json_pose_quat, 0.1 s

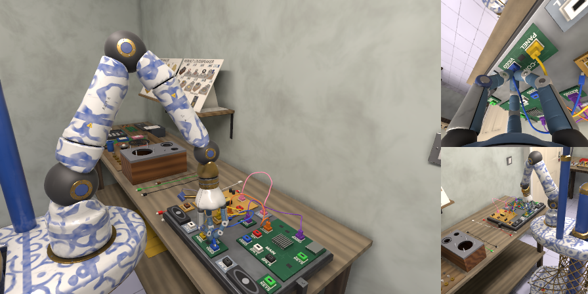R 381 -131 95, -3 -19 -98, 99 15 -6, 2, tips 0 -11 148, 6 4 146, -8 4 146. Base. Camera 17 -637 588, 57 75 -33, 80 -60 2
{"arm": {"position": [0.381, -0.131, 0.095], "rotation": [0.051, 0.648, 0.756, -0.082], "gripper": 0.002, "thumb": [0.000, -0.011, 0.148], "index": [0.006, 0.004, 0.146], "middle": [-0.008, 0.004, 0.146]}, "base": [0.000, 0.000, 0.000]}

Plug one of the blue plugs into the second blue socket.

{"arm": {"position": [0.382, -0.137, 0.095], "rotation": [0.000, 0.655, 0.754, -0.042], "gripper": 0.000, "thumb": [0.000, -0.008, 0.147], "index": [0.005, 0.002, 0.146], "middle": [-0.005, 0.002, 0.144]}}
